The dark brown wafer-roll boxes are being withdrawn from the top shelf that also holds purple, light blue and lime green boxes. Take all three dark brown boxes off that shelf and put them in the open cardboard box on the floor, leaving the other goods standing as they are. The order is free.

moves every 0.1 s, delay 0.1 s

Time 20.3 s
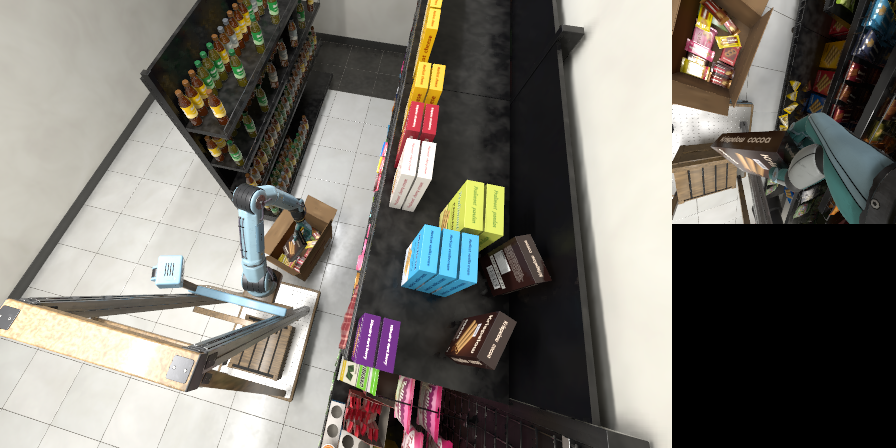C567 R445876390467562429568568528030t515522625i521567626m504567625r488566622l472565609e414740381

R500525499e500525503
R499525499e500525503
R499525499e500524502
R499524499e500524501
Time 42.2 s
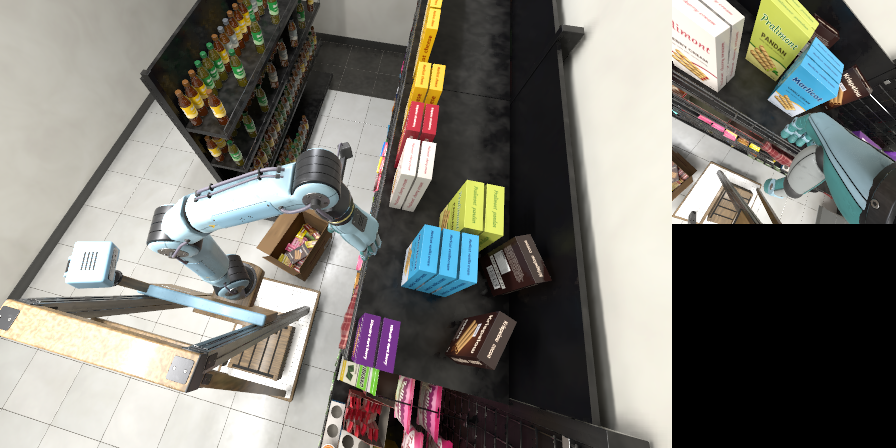C567 R508649307478597507593523470069t515505624i521588626m504589626r487590622l472591609e412643309

R536467455499511481500
R538471454499511482500
R542478453499511483500
R545485454499511483500
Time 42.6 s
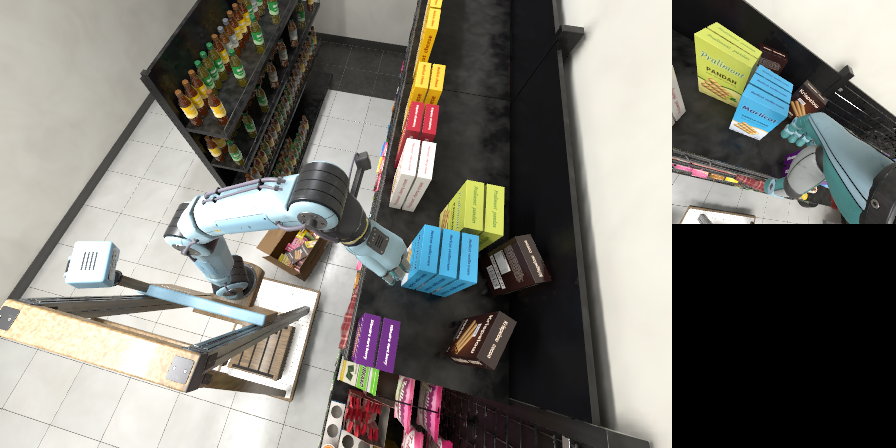C567 R522637292501600507590502457069t515505624i521588626m504589626r487590622l472591609e422644310

R548491454500510484500
R549495454501509484500
R550499455501509485500
R549502455501508485500
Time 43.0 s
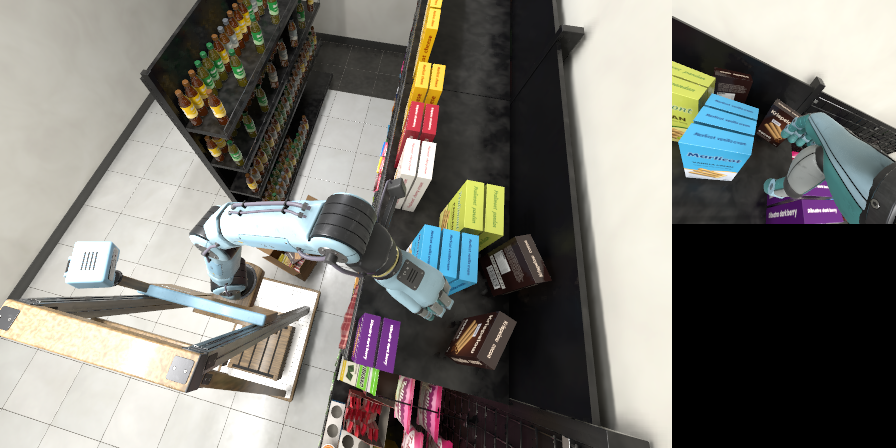C567 R539633276521598505583485447069t515505624i521588626m504589626r487590622l472591609e435648309

R548504457501508486500
R547505458501507486500
R542505462501507487500
R536505466501505488500
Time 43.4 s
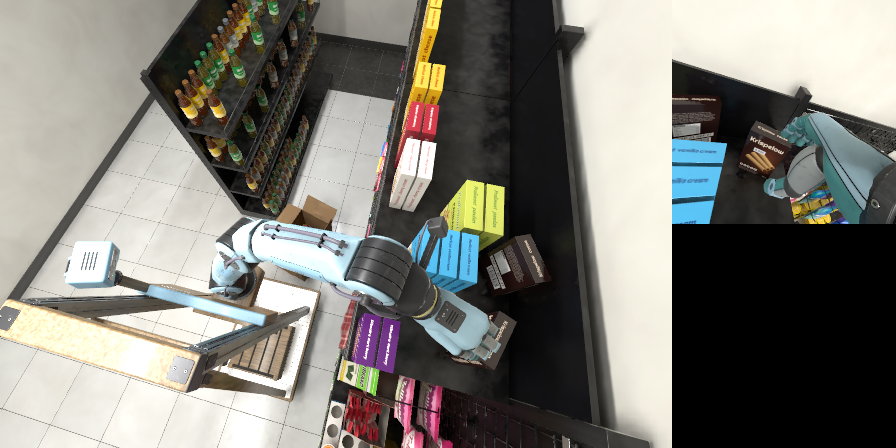C567 R558634261537593504574473439069t515505624i521588626m504589626r487590622l472591609e448653303

R528504473501504491500
R521503480501503493500
R512502489
R504500495500501497500
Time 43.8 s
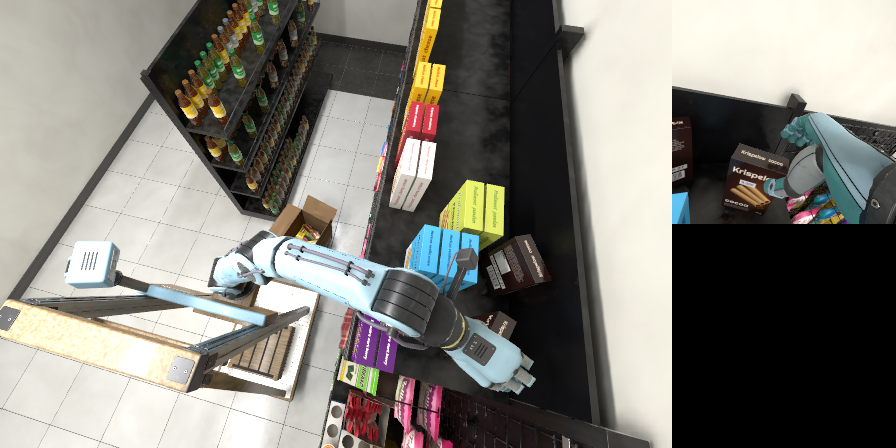C567 R570636250547588502567466434069t515505624i521588626m504589626r487590622l472591609e456659298

hold
hold
hold
hold
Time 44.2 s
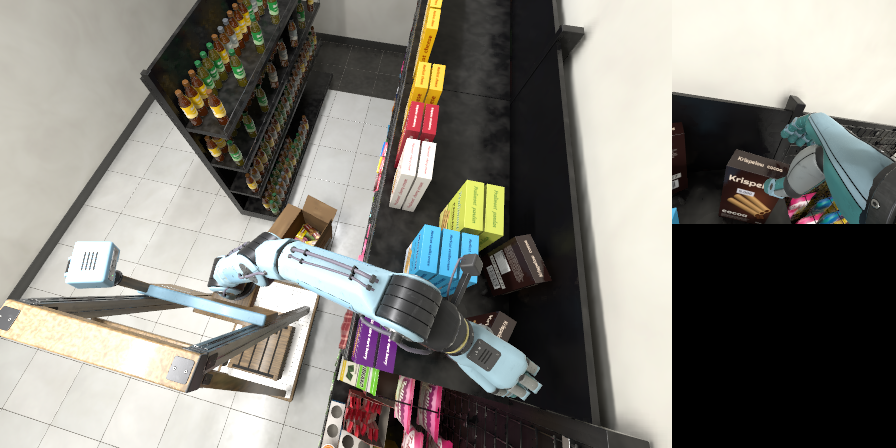C567 R571636249550587502566464434069t515505624i521588626m504589626r487590622l472591609e456659297

hold
R497499501
R496499502
hold
hold
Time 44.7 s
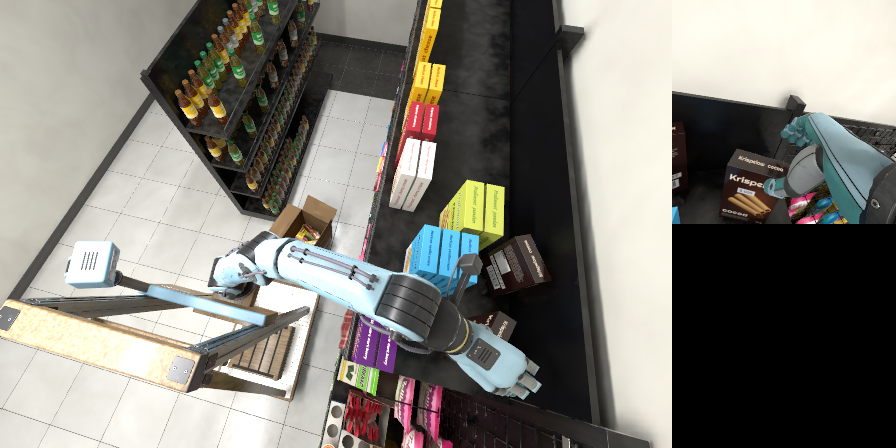C567 R571636249550587502566464434069t515505624i521588626m504589626r487590622l472591609e456658298

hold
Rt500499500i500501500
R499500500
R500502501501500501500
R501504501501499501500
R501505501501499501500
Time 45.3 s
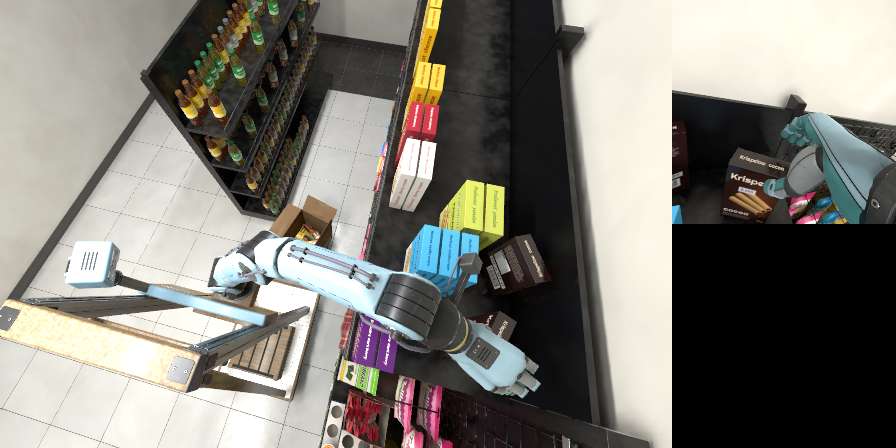C567 R571637249549587503566465434070t515504624i521589626m504589626r487590622l472591609e456658298

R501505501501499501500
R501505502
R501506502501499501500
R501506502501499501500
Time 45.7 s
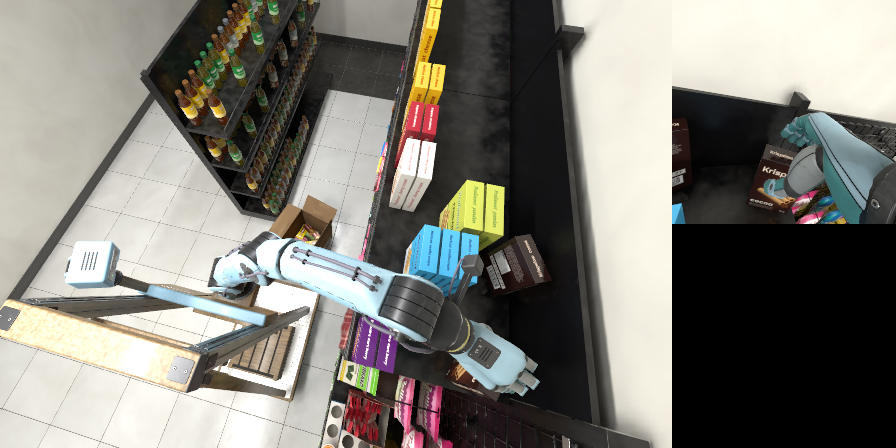C567 R572639250548588504567466434070t515504624i521589626m504589626r487590622l472591609e457659298

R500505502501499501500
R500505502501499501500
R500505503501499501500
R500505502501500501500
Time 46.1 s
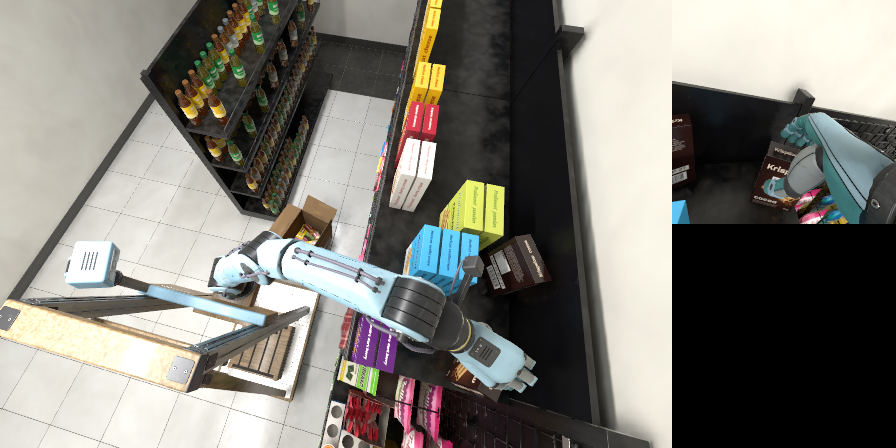C567 R573641251547588506568468435070t515504624i521589626m504589626r487590622l472591609e457659298

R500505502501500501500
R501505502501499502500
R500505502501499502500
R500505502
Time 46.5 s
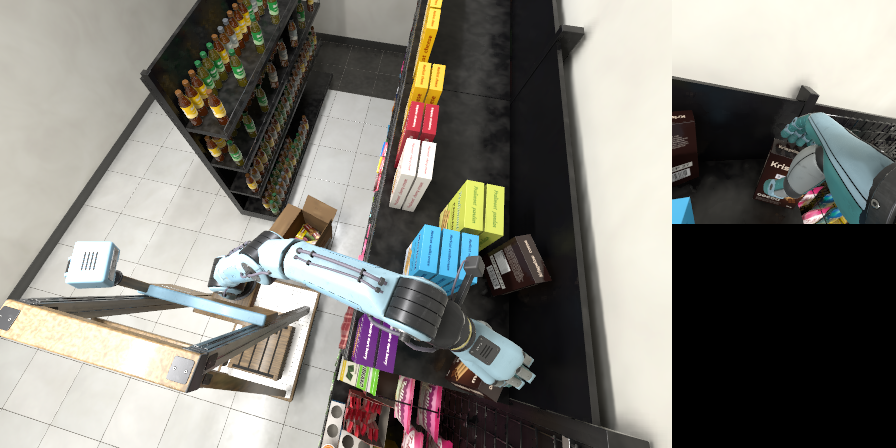C567 R574643252545589507570470435070t515504624i521589626m504589626r487590622l472591609e457659298

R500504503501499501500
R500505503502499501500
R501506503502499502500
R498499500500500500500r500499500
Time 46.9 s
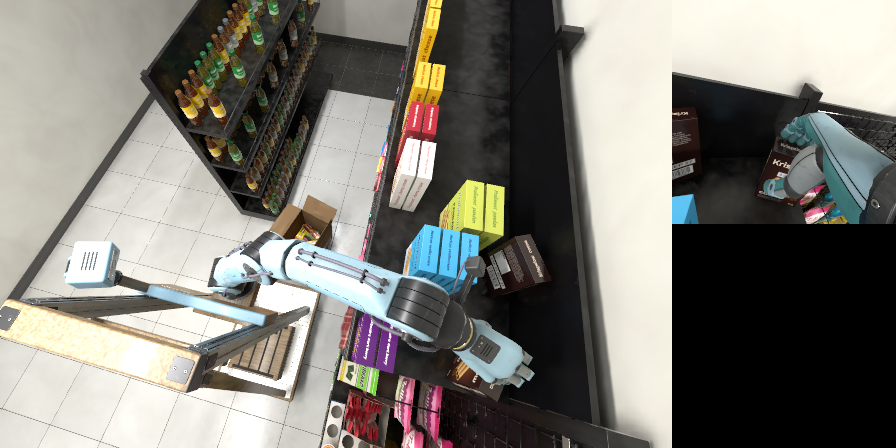C567 R574645252544589508570471435071t515504624i521589626m504590626r487592622l472591609e458660298

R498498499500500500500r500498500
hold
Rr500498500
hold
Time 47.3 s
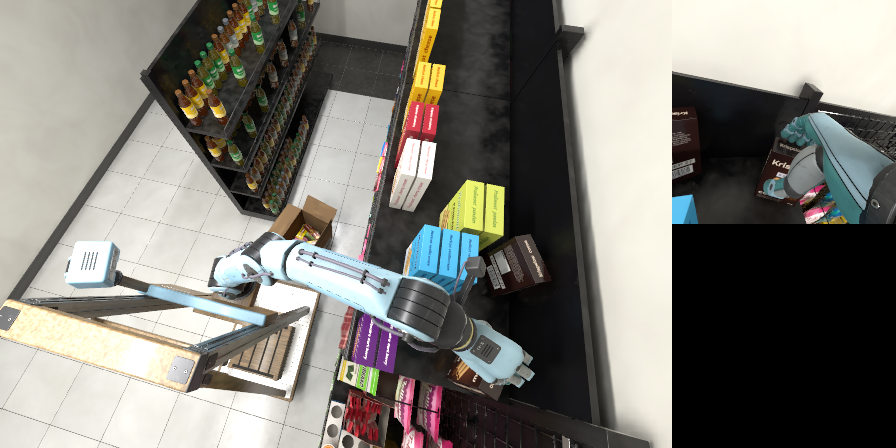C567 R574645252544590508570472435071t515504624i521589626m504589626r488591622l472591609e458660298

hold
R498492499501500501500t500499500i500501500m500502500r500499500l500502499
R498485497r500500499
R497479493497501499500r500501500
R496477488494501496500
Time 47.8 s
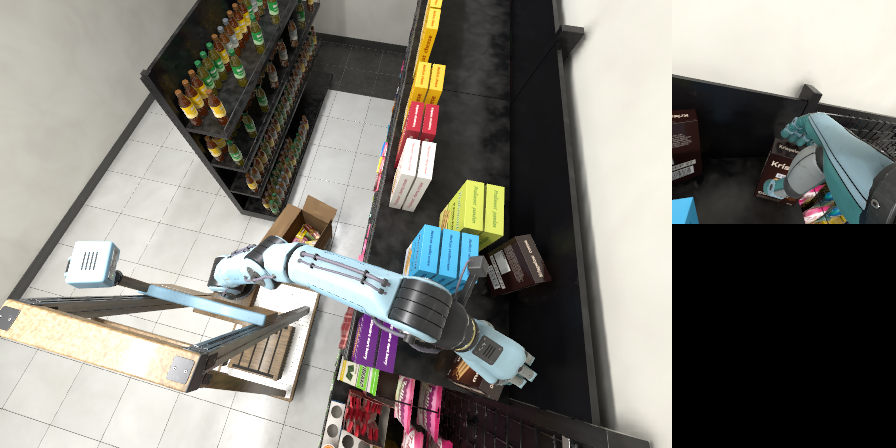C567 R574643252543590509571472435072t515503624i521590626m504591626r488590621l473591609e461662295

R494478482491502494500
R493483476491502494500
R494491476492502495500
R495495479494502497500
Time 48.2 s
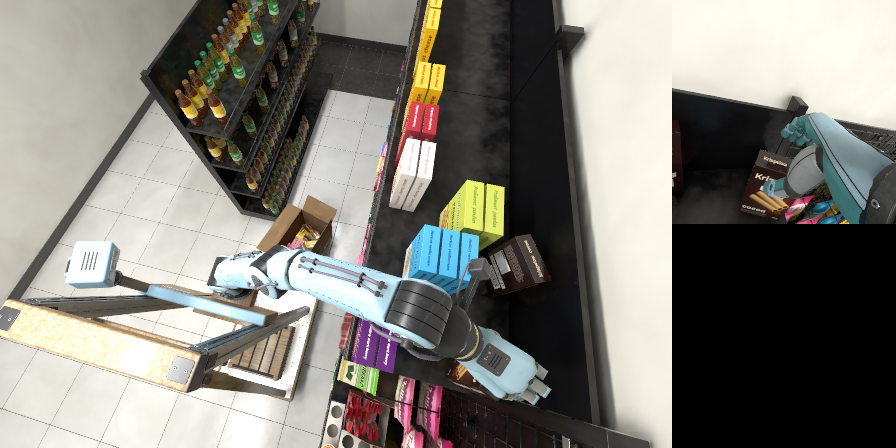C567 R574636246548588500568463436073t515503624i521590626m504591626r488591621l473590609e462664291

R496498486496501498500
hold
hold
hold
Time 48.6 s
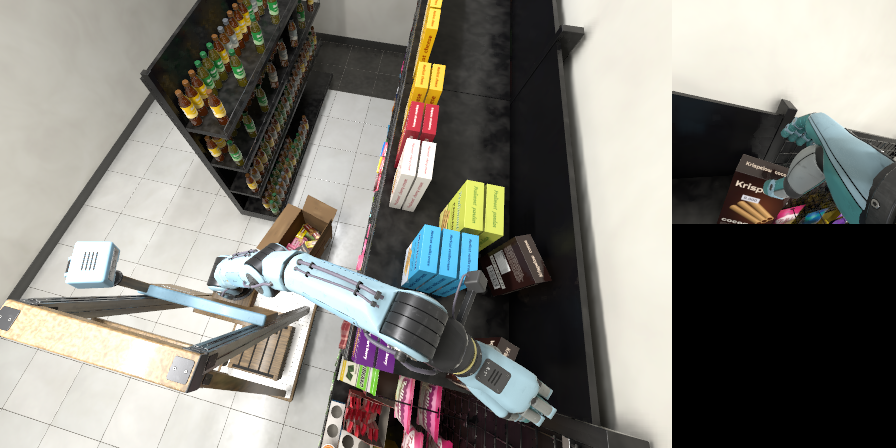C567 R573635240550586495566458438073t515503624i521590626m504591626r488591621l473590609e460662292

Ri500501500r500501500
R498501501
R499503501
R499505501500500501500
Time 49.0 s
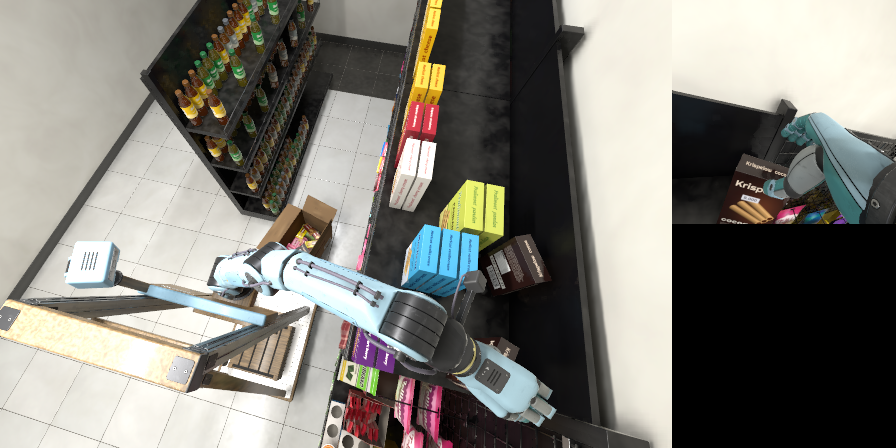C567 R573635240550586494566458438073t515503624i521591626m504591626r488592621l473590609e460661292

R500506500
R500506501499501501500
R500506501499501501500
R499505501500500501500
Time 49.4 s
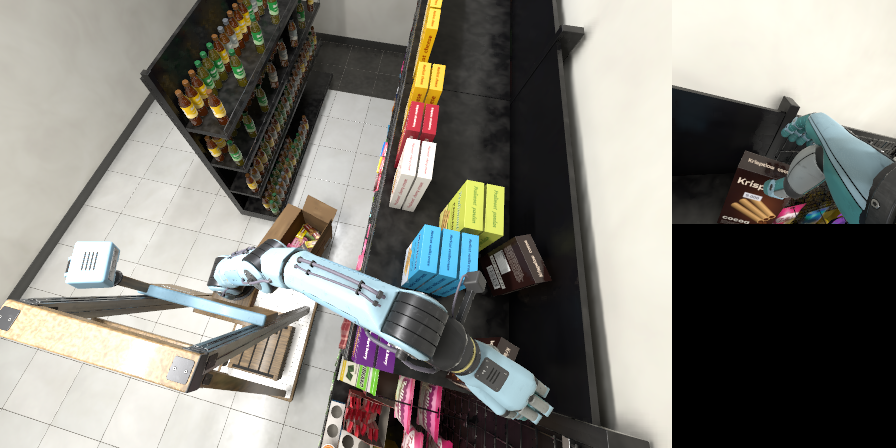C567 R573638240549587494566458438073t515503624i521591626m504591626r488592621l473590609e459661294

R499506500
R499506501501499502500
R499506502
R500505501501500502500
